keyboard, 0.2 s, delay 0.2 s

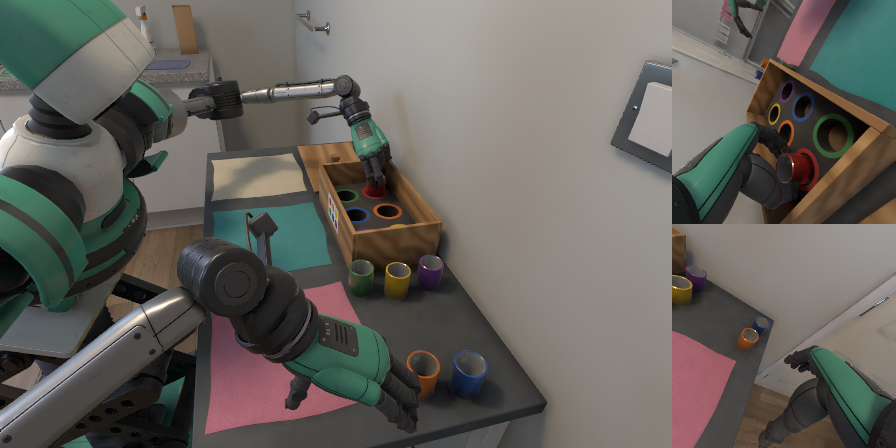R 19 395 244, 0 100 0, 100 0 5, 96, tips 15 -12 123, 21 106 124, 4 106 125, -13 107 122, -28 104 102. L 102 449 858, 37 93 5, -13 0 99, 39, tips 15 -18 124, 24 -72 125, 6 -73 125, -10 -42 56, -22 -41 51. Base. Camera 1312, 1 56 83, 100 -2 0

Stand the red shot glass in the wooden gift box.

L> d1 f7 x15
